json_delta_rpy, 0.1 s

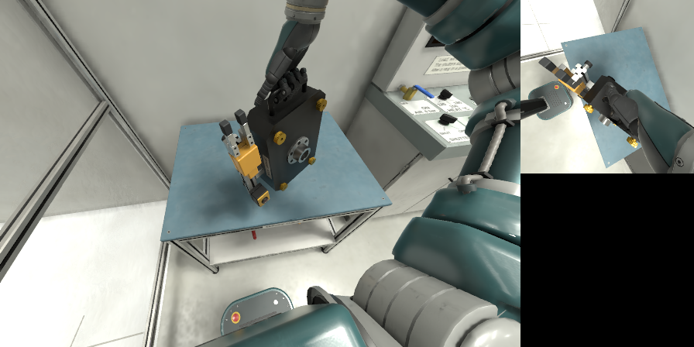R 410 -186 1222, -54 -22 -81, 71 40 -58, 0, tips 55 100 78, 23 51 64, 5 47 59, -12 45 56, -29 42 58. Base. Head -17 52. Camera 132 -29 1420, 58 -17 -79, -29 -96 0

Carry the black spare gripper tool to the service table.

{"arm": {"position": {"x": 5.5, "y": -14.8, "z": -1.7}, "rotation": {"roll": -0.3, "pitch": -0.3, "yaw": 3.3}}}
